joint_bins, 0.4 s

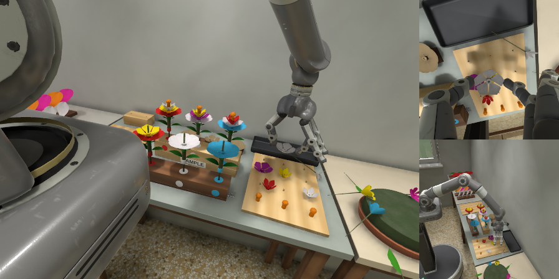R joints 17 56 -20 79 5 55 53, 626 -326 121, 0 -3 -100, -32 -95 3, 61, tips 0 -43 176, 30 114 166, 0 41 178, -30 116 165. Torso joints 841. Base. Camera -23 -204 451, 85 20 -49, 27 -96 8

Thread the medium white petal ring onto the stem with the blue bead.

112 79 121 201 134 100 136 78 128 128 128 128 128 128 128 128 128 128 128 128 128 128 128 128
